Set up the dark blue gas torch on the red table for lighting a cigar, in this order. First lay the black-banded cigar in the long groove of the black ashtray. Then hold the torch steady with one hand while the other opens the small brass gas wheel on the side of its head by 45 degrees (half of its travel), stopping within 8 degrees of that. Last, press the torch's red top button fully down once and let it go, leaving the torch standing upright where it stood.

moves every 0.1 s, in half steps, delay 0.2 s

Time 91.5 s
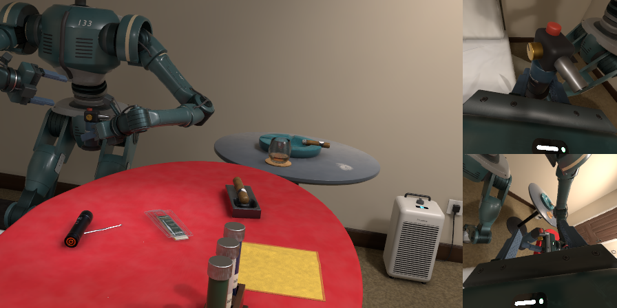C516 R380572619568524569547413483087e293564638 L402606620420542543547500588039e480583663

L544490393500456500500
L544494396500456500500
L544500396499456502500
L544504396499456502500
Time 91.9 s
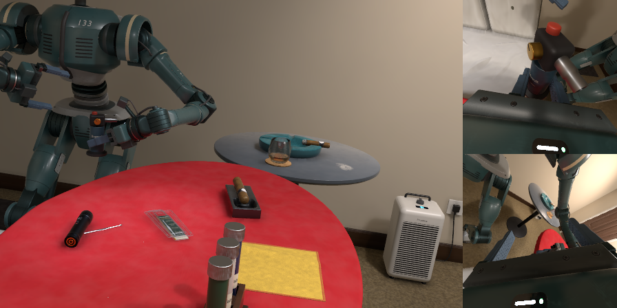C516 R380572619568524569547413483110e293564638 L412605598411543516517499599039e481580661

L544512396502452501500
L544516399500450500500
L540524410500452500500e487516500
L534528424500454500500
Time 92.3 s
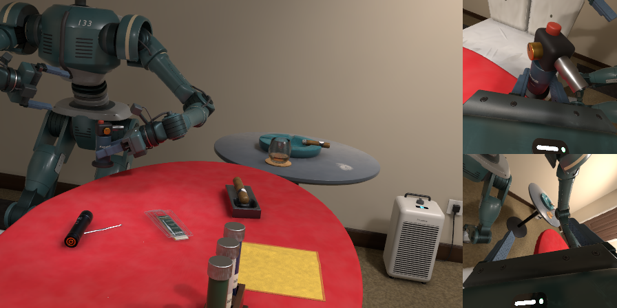C516 R380572619568524569547413483110e293564638 L421607577410542486484499599039e479581659

L527528441500456500500
L521526457500460500500
L513522472499464502500
L508520481499470502500
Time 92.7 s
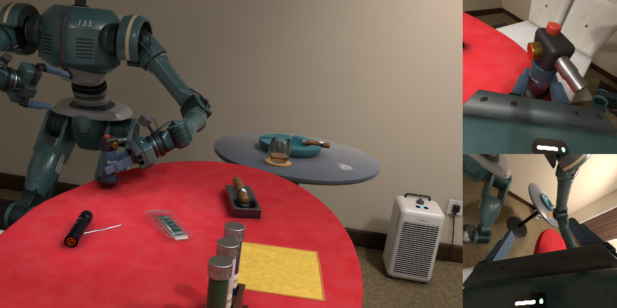C516 R380572619568524569547413483110e293565638 L427613564419543459454499589039e478584661

L505514488500476500500
L504510493500482500500
L500504497500490500500
hold
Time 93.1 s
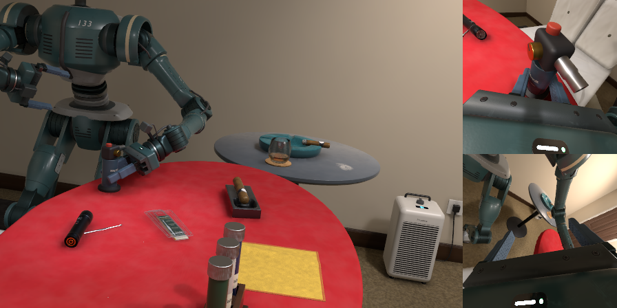C516 R380572619568524569547413483110e293565638 L429616560428542445439499579039e478586665

hold
hold
L500502500500500500527
hold
hold
